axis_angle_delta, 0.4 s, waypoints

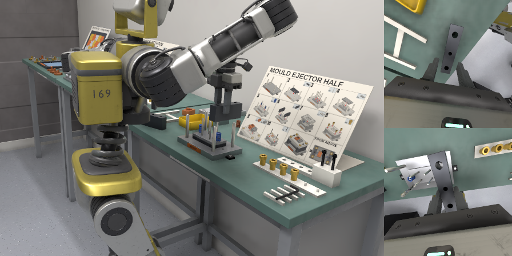R 330 26 167, -1 0 -100, 29 -96 0, 28. L 202 407 75, 1 0 -100, -86 -51 -1, 44. Base. Camera -222 -1011 488, 38 87 -32, 92 -39 4

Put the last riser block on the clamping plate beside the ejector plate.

right position: 0.0 0.7 -1.1; rotation: 0.04 -0.14 -0.99 4.0; gripper: 1.6
left position: 0.0 0.1 -0.4; rotation: 0.06 0.31 0.95 0.5
base: 0.0 0.0 0.0
